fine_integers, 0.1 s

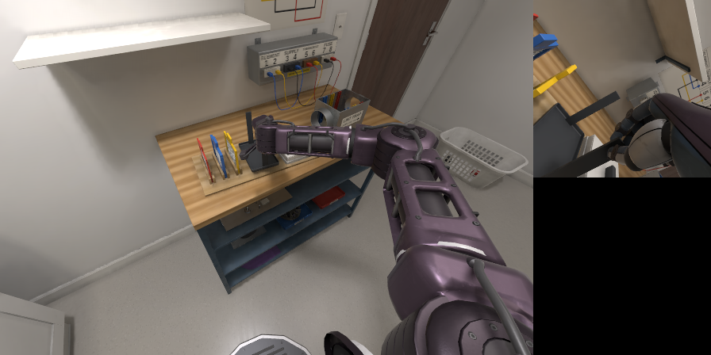R 659 -213 161, 41 -32 -85, 91 5 42, 2, tips 13 32 105, 19 45 103, 3 48 102, -8 34 56, -18 33 50. Base. Camera 127 -30 567, 64 -23 -73, -34 -94 0
65949,-21278,16136,18593,18115,1008,174,1263,3225,10475,1885,4521,10273,327,4796,10202,-841,3389,5563,-1791,3263,4967,0,0,0

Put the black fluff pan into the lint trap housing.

65850,-21318,19686,18563,18079,1034,0,1449,4750,9896,1774,3821,9951,344,4184,9877,-844,3393,5580,-1766,3267,4951,6,8,-2
